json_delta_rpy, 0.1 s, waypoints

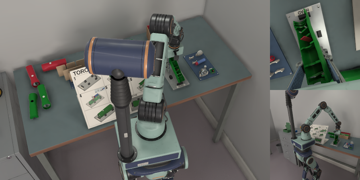R 468 -239 36, 1 0 -100, -15 99 0, 33. Base. Camera -670 190 1355, 61 -11 -79, -21 -98 -3

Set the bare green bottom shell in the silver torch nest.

{"arm": {"position": {"x": -0.3, "y": -0.9, "z": -1.0}, "rotation": {"roll": 0.0, "pitch": 0.0, "yaw": -6.5}}, "base": {"forward": 0.3, "left": -0.1, "turn_left": 0.0}}
